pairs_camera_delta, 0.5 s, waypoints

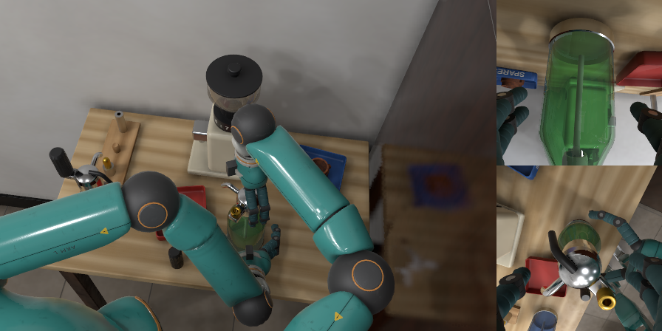R 1 58 1029, -3 53 85, 30 82 -50, 107, tips 0 -63 146, 12 61 147, -12 62 147. L -4 154 1134, -5 -44 89, -100 2 -5, 112, tips 0 65 145, 12 -64 147, -12 -64 147. Base. Camera 1142, 4 -53 -85

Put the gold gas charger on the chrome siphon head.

R: position x=+2 y=-22 z=-36 grip=+3 thumb thumb_x=+0 thumb_y=-2 thumb_z=+0 index index_x=+0 index_y=+2 index_z=+0 middle middle_x=+0 middle_y=+2 middle_z=+0 | L: position x=+3 y=+27 z=-52 grip=+1 thumb thumb_x=+0 thumb_y=+1 thumb_z=+0 index index_x=+0 index_y=-1 index_z=+0 middle middle_x=+0 middle_y=-1 middle_z=+0 | base forward=+0 left=+0 turn_left=+0.0
